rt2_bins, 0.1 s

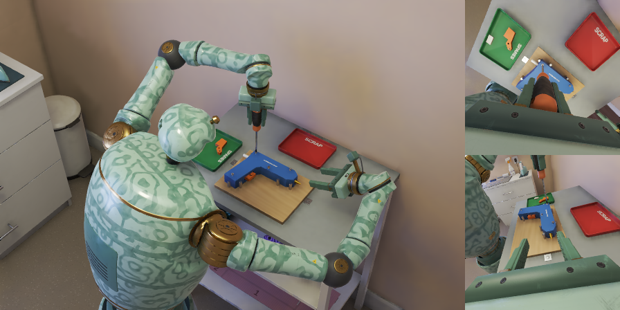R 568 -166 123, -25 88 -40, 96 27 -1, 56. L 528 89 198, 0 -1 -100, 66 -75 0, 31. Base. Camera -444 -1042 1514, 44 56 -70, 79 -61 0

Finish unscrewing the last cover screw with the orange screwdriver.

0 128 128 128 128 128 128 123 128 128 128 128 128 161 255 128 128 128
